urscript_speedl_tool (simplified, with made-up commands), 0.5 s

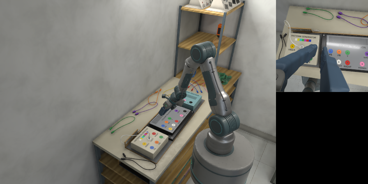R 166 1090 1368, -42 88 21, 70 16 70, 16. Base. Camera 1325, -1 55 83, 100 2 0

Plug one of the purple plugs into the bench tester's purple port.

speedl(in_tool([-0.001, -0.006, 0.000, -0.01, 0.00, 0.00]), a=5)
rq_move(210)
set_base([-0.010, -0.024, 0.000])
